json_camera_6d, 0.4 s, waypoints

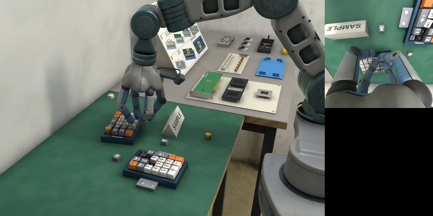R -60 23 960, -9 87 48, -90 13 -42, 33, tips 0 -27 158, 13 0 158, 0 25 158, -13 0 158. Base. Camera 530, 1 -89 -46
{"arm": {"position": [-0.060, 0.023, 0.960], "rotation": [0.432, 0.467, -0.772, -0.897, 0.134, -0.422], "gripper": 0.033, "thumb": [0.000, -0.027, 0.158], "index": [0.013, 0.000, 0.158], "middle": [0.000, 0.025, 0.158], "ring": [-0.013, 0.000, 0.158]}, "base": [0.000, 0.000, 0.000]}

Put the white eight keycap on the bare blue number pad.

{"arm": {"position": [-0.102, -0.027, 1.056], "rotation": [-0.137, 0.511, -0.848, -0.948, -0.316, -0.037], "gripper": 0.032, "thumb": [0.000, -0.026, 0.157], "index": [0.006, 0.000, 0.157], "middle": [0.000, 0.023, 0.157], "ring": [-0.007, 0.000, 0.157]}, "base": [0.000, 0.000, 0.001]}
